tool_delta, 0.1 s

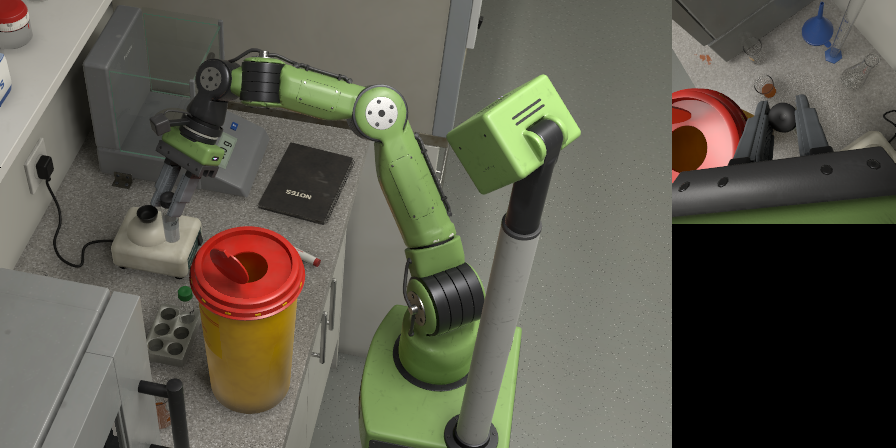R -225 1265 1231, -39 78 -49, -79 -1 61, 27. Camera 1646, 3 73 69, 100 -4 0

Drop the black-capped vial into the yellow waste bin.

R520470461496500506494
